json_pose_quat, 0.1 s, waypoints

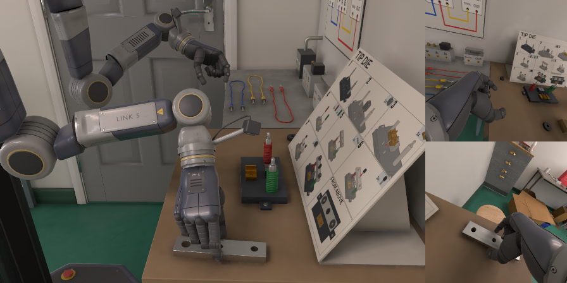R 481 -230 21, 21 -2 -98, -8 -100 0, 26, tips 15 18 124, 16 75 125, 6 44 74, -10 40 66, -21 39 59. L 448 289 154, 19 -72 -67, -97 -26 0, 31, tips 15 -15 124, 15 -78 125, 6 -44 74, -10 -40 66, -21 -39 60. Base. Camera 511 -722 468, -7 89 -45, 100 6 -3
{"right": {"position": [0.481, -0.230, 0.021], "rotation": [0.004, 0.994, -0.039, 0.104], "gripper": 0.026, "thumb": [0.015, 0.018, 0.124], "index": [0.016, 0.075, 0.125], "middle": [0.006, 0.044, 0.074], "ring": [-0.010, 0.040, 0.066], "little": [-0.021, 0.039, 0.059]}, "left": {"position": [0.448, 0.289, 0.154], "rotation": [0.247, 0.724, -0.558, 0.323], "gripper": 0.031, "thumb": [0.015, -0.015, 0.124], "index": [0.015, -0.078, 0.125], "middle": [0.006, -0.044, 0.074], "ring": [-0.010, -0.040, 0.066], "little": [-0.021, -0.039, 0.060]}, "base": [0.000, 0.000, 0.000]}

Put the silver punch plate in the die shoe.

{"right": {"position": [0.480, -0.230, 0.017], "rotation": [0.003, 0.994, -0.039, 0.103], "gripper": 0.022, "thumb": [0.014, 0.021, 0.124], "index": [0.015, 0.071, 0.125]}, "left": {"position": [0.448, 0.289, 0.153], "rotation": [0.248, 0.722, -0.558, 0.325], "thumb": [0.015, -0.014, 0.124], "index": [0.015, -0.079, 0.125], "ring": [-0.010, -0.040, 0.065], "little": [-0.021, -0.040, 0.060]}, "base": [0.000, 0.001, 0.000]}
